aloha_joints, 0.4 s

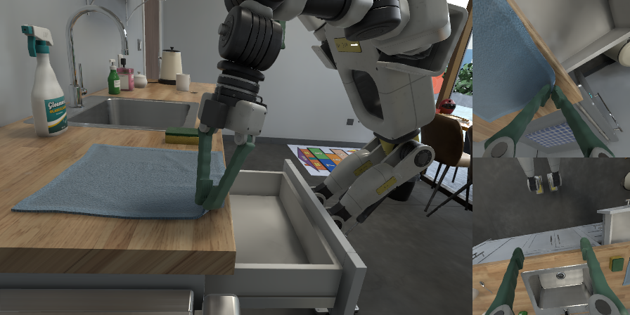R joints 164 3 -91 98 -83 42 -172, 433 8 1194, 0 0 -100, 0 100 0, 124. L joints 128 47 -117 26 -70 16 118, 669 762 939, 19 17 -97, -69 72 -1, 2. Torso joints 404. Camera 677 1176 1164, -10 -93 -34, -99 8 8
[2.238, 0.814, -2.047, 0.458, -1.227, 0.276, 2.055, 0.02, 2.855, 0.048, -1.595, 1.718, -1.455, 0.733, -3.004, 1.00, 0.404]

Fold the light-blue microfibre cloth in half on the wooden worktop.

[2.333, 0.709, -2.122, 0.393, -1.311, 0.350, 1.996, 0.00, 2.854, 0.047, -1.596, 1.717, -1.455, 0.733, -3.005, 1.00, 0.404]
